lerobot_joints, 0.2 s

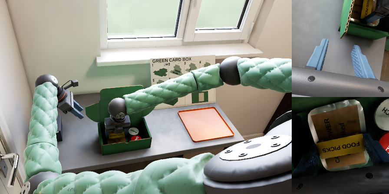R joints 63 13 -100 78 55 -70 90, 773 95 52, 17 -5 -99, -26 -96 0, 79. L joints 42 26 -34 65 75 -92 -88, 887 229 159, -17 -55 -82, -96 27 2, 44. Torso joints 925. Base. Camera 60 447 926, 64 -45 -62, -51 -85 9
{"right_j1.pos": 63.3, "right_j2.pos": 12.8, "right_j3.pos": -99.8, "right_j4.pos": 77.6, "right_j5.pos": 55.4, "right_j6.pos": -69.7, "right_j7.pos": 90.4, "right_grip.pos": 72, "left_j1.pos": 41.5, "left_j2.pos": 25.5, "left_j3.pos": -34.0, "left_j4.pos": 65.2, "left_j5.pos": 74.6, "left_j6.pos": -92.3, "left_j7.pos": -87.6, "left_grip.pos": 40, "t1.pos": 925.1, "forward.pos": 0.0, "left.pos": 0.0, "turn_left.pos": 0.0}

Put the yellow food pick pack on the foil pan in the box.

{"right_j1.pos": 63.3, "right_j2.pos": 12.7, "right_j3.pos": -99.8, "right_j4.pos": 77.5, "right_j5.pos": 55.5, "right_j6.pos": -69.7, "right_j7.pos": 90.3, "right_grip.pos": 82, "left_j1.pos": 41.5, "left_j2.pos": 25.5, "left_j3.pos": -34.0, "left_j4.pos": 65.1, "left_j5.pos": 74.6, "left_j6.pos": -92.3, "left_j7.pos": -87.6, "left_grip.pos": 40, "t1.pos": 925.1, "forward.pos": 0.0, "left.pos": 0.0, "turn_left.pos": 0.0}
